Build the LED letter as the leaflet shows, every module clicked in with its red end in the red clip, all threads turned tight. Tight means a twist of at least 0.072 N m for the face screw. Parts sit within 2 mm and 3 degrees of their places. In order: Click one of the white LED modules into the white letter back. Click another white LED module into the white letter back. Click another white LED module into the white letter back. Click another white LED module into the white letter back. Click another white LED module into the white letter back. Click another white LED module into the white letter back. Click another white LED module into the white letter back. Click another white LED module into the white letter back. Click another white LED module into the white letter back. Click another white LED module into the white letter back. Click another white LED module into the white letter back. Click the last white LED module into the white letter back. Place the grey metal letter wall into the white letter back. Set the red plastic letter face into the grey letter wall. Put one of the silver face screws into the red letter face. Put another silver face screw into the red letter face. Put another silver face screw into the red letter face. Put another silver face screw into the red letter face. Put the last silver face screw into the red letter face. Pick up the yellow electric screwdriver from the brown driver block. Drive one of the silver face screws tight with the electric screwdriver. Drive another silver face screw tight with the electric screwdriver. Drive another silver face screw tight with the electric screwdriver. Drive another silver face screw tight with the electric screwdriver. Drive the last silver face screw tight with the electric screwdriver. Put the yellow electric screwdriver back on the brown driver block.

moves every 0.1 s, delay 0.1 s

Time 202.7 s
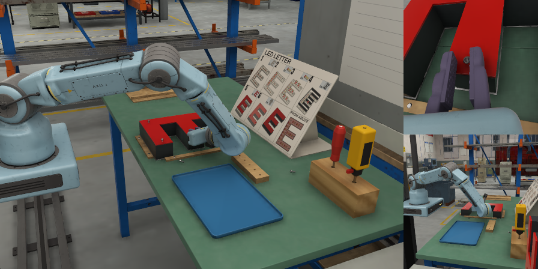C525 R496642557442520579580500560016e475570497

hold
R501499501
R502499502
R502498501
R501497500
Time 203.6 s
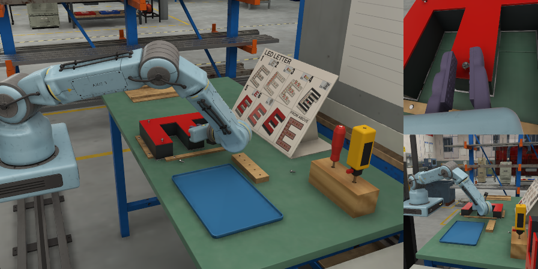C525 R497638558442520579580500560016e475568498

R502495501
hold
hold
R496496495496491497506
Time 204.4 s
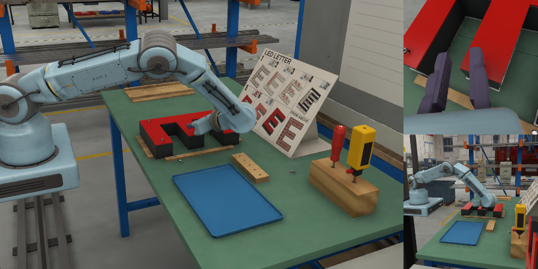C525 R493635552423543547552499585022e473561505

R489502478490461477500
R490503478494460475500
R491503479497460474500
R493503479500460474500e478460508
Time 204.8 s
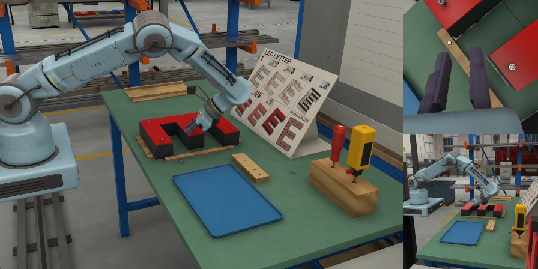C525 R489637543432573498496499600022e467548515

R494502480504461476500e476460500
R494502482508461477500e474460494
R494502485511462478500
R494503486515462480500
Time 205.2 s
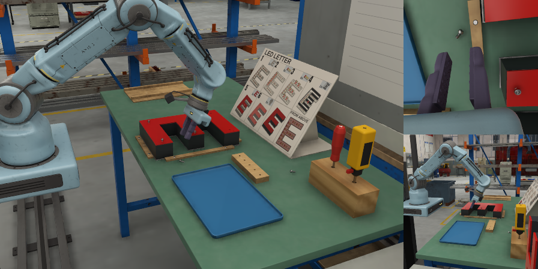C525 R486638535469593478441499581022e456531512

R494505488517463483500
R494512489517466486500
R494519491517470489500
R496525494512480494500
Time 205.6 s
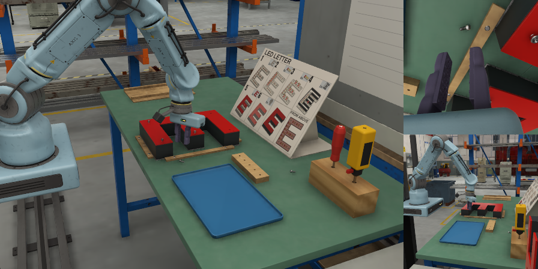C525 R483644530499600498407500537022e451525501

R498526497505491497500
R500518500
hold
hold
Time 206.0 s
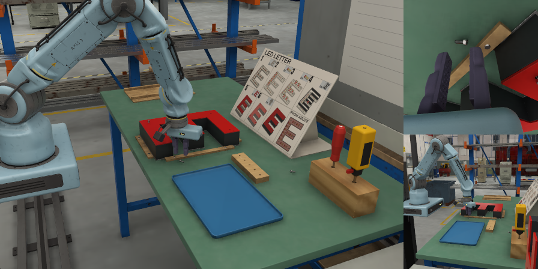C525 R483650529500600500406500533022e454528500

hold
R502505500500494500500
R503510500500489500500
R503508500500492500500
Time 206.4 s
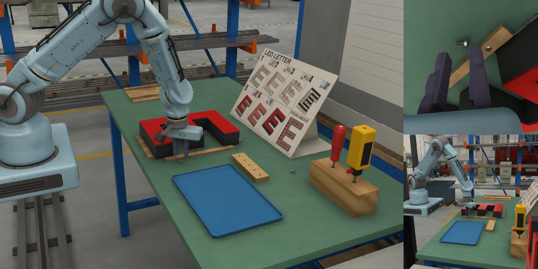C525 R484653529500600500403500524022e455530500

hold
hold
hold
hold
R500502500
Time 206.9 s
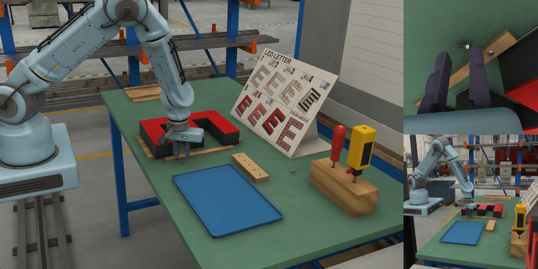C525 R484653529500600500403500523022e456530500

R500505500
R500506501
R500506501
R500506500
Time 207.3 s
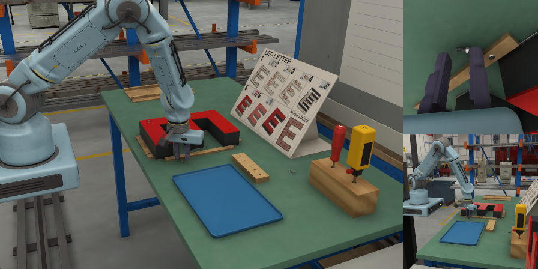C525 R484655529500600500403500523022e457532501

R500506500
R500505500
R500505500
R500506500
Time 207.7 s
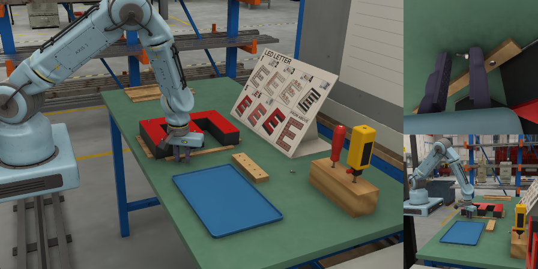C525 R484657529500600500403500523022e458533502

R500506500
R500500500
hold
hold
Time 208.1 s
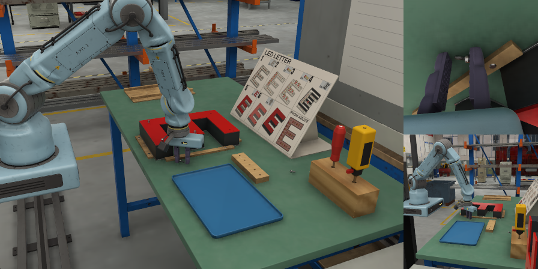C525 R484658529500600500403500523022e458534502

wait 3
R500501501
R500502501
hold
hold
R501501500
R502500499
R502500499501500500500
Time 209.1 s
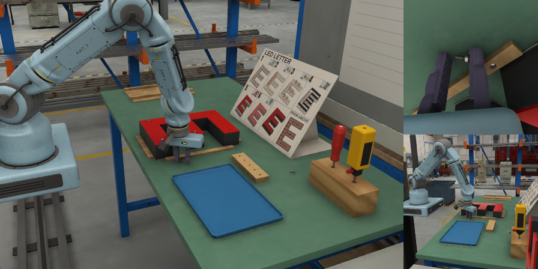C525 R484658529500600500403500523022e458534502

R502500499
hold
hold
hold
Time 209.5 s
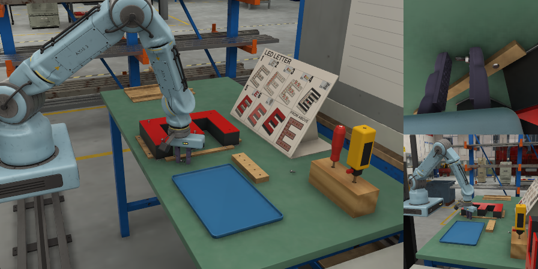C525 R484658529500600501403500523022e459534501

R500500500500500500490
hold
hold
hold
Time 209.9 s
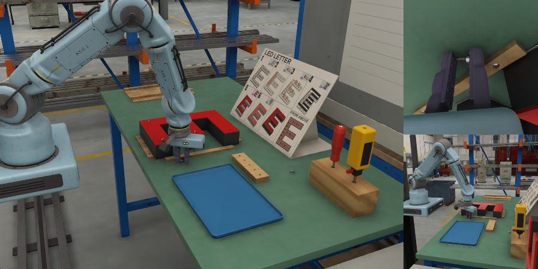C525 R484658529500600501403500523016e459534501

hold
R500500500500500500495
hold
hold
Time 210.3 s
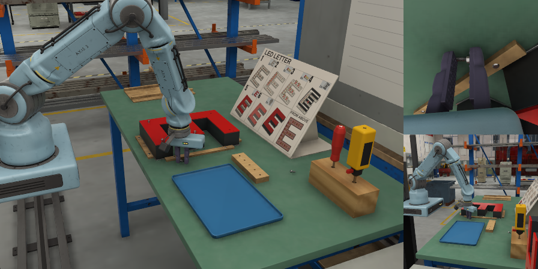C525 R484658529500600501403500523015e459534501

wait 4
R500488499
R502477496
R511479483
R522488469
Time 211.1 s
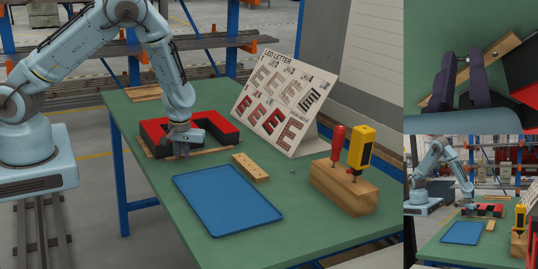C525 R486651526500600500403500523015e455530496

R528495461
R529499460
R528502461
R526505463
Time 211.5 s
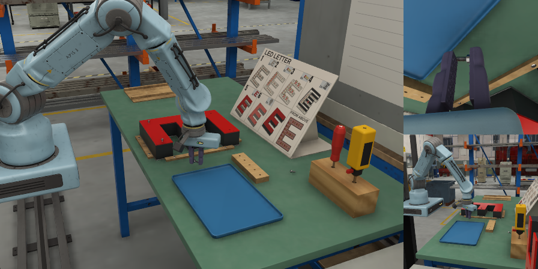C525 R499650509500600501403499523015e456534482

R519510473499500500500
R511515485
R505511494
hold
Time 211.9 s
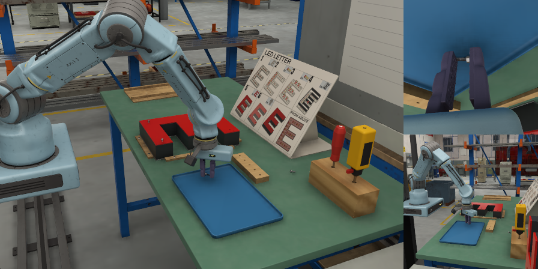C525 R504655501499600500403499523015e458540478

hold
hold
R500502500
R500504500
R500504500
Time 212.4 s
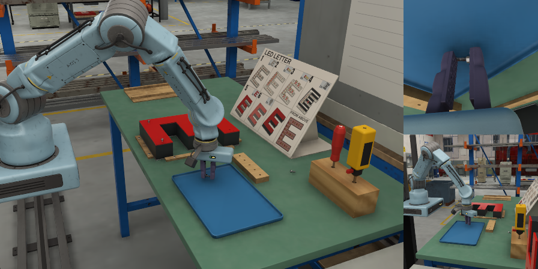C525 R504655501500600500403500523015e459541478

R500504500
R500504500
R500503500
R500502500
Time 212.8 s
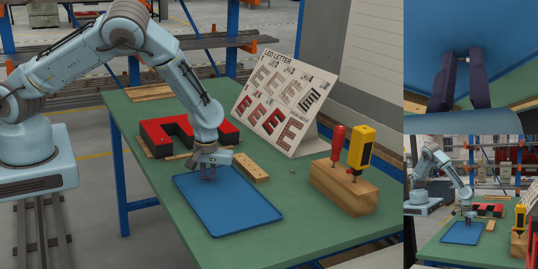C525 R504657501500600500403500523015e459541478

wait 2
R500500500
R500499500500500500510
R500499500500500500506
hold
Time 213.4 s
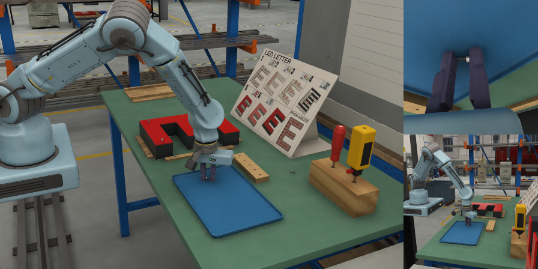C525 R504657501500600500403500523021e459541478

hold
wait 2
R498488500
R497477501500502500494
R498474502500513500500e488483499
